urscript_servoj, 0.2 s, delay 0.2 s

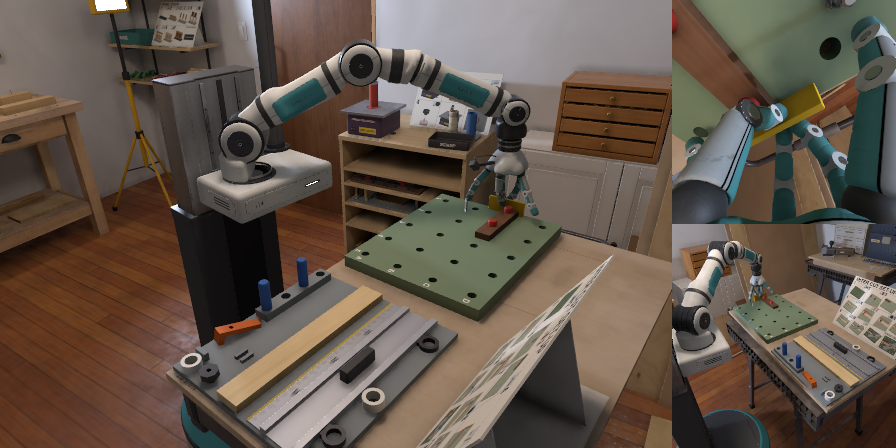R joints -45 54 61 0 64 -52, 555 494 926, 1 1 -100, -11 99 1, 4, tips 0 -8 146, 89 -29 145, 6 9 146, -6 9 146, -97 -32 142. Torso joints 670. Base. Camera 1155 -700 1523, -65 60 -46, 70 72 -5
servoj([-0.7819, 0.9424, 1.0587, 0.0040, 1.1220, -0.8993])
rq_move(248)
set_thumb([0.000, -0.008, 0.146])
set_index([0.089, -0.029, 0.145])
set_middle([0.006, 0.009, 0.146])
set_ring([-0.006, 0.009, 0.146])
set_little([-0.097, -0.032, 0.142])
set_torso([0.670])
set_base([0.000, 0.000, 0.0000])

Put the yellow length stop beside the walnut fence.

servoj([-0.7811, 0.9420, 1.0601, 0.0046, 1.1217, -0.9004])
rq_move(245)
set_thumb([0.000, -0.009, 0.146])
set_middle([0.006, 0.010, 0.146])
set_ring([-0.008, 0.010, 0.146])
set_little([-0.098, -0.032, 0.142])
